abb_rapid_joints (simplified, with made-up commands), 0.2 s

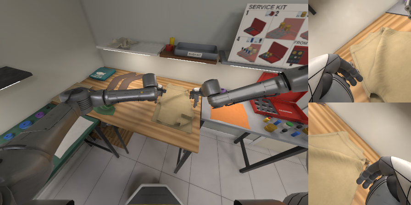R joints 92 66 -124 114 32 -42 107, 665 -281 91, 0 0 -100, 100 -8 0, 69, tips 12 8 134, 25 93 135, 7 94 136, -11 94 132. L joints 68 30 -74 96 41 -67 64, 698 -33 95, -1 0 -100, -93 37 1, 69, tips 12 -8 134, 25 -94 135, 7 -94 135, -11 -94 132. Torso joints 693. Base. Head 0 45. Camera 138 -1 613, 70 0 -71, 0 -100 0
T_ROB_R: MoveAbsJ [92.3,66.1,-123.5,113.6,32.0,-42.4,107.4], v10, fine, tool0;
T_ROB_R: g_MoveTo 69.4;
T_ROB_R: Set_thumb [11.6,7.9,134.2];
T_ROB_R: Set_index [25.0,93.3,135.5];
T_ROB_R: Set_middle [6.7,93.7,135.6];
T_ROB_R: Set_ring [-11.4,93.6,131.7];
T_ROB_L: MoveAbsJ [68.1,30.1,-73.7,95.7,40.5,-66.6,63.8], v10, fine, tool0;
T_ROB_L: g_MoveTo 69.2;
T_ROB_L: Set_thumb [11.6,-8.3,134.1];
T_ROB_L: Set_index [25.2,-93.5,135.2];
T_ROB_L: Set_middle [6.7,-93.8,135.0];
T_ROB_L: Set_ring [-11.3,-94.3,131.5];
Set_torso [692.5];
Set_base [0.0,0.0,0.0];
Set_head [0.0,45.0];

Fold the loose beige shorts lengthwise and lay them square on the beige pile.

T_ROB_R: MoveAbsJ [90.1,64.5,-122.5,112.2,29.8,-42.4,108.4], v100, fine, tool0;
T_ROB_R: g_MoveTo 69.0;
T_ROB_R: Set_thumb [12.0,8.6,133.9];
T_ROB_R: Set_index [25.0,93.1,135.5];
T_ROB_R: Set_middle [6.6,93.9,135.7];
T_ROB_R: Set_ring [-11.4,93.8,131.7];
T_ROB_L: MoveAbsJ [68.7,25.1,-74.4,87.5,39.7,-63.6,62.3], v200, fine, tool0;
T_ROB_L: Set_thumb [12.0,-8.5,134.0];
T_ROB_L: Set_index [25.2,-93.7,135.2];
T_ROB_L: Set_middle [6.7,-93.2,135.0];
T_ROB_L: Set_ring [-11.2,-94.5,131.5];
Set_base [-0.1,-0.1,0.0];
Set_head [0.0,45.1];
